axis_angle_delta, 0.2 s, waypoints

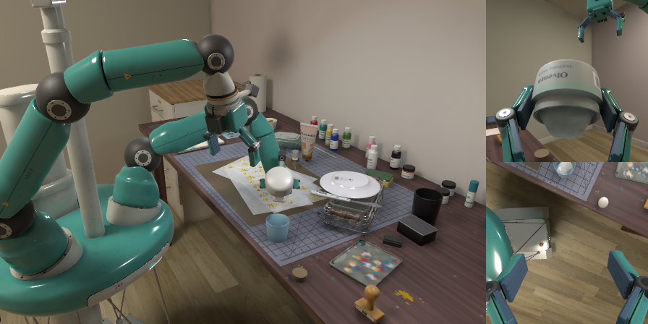R 458 121 1111, 0 25 -97, 100 0 0, 95. L 454 332 957, 39 -77 50, -88 -47 -3, 74. Camera 910 -496 1443, -52 75 -41, 82 57 -1

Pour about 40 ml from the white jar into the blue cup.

right position: 0.0 0.0 0.0; rotation: 0.39 -0.72 -0.58 0.5
left position: -0.4 -0.2 0.1; rotation: 0.45 -0.89 0.00 5.2; gripper: 6.5
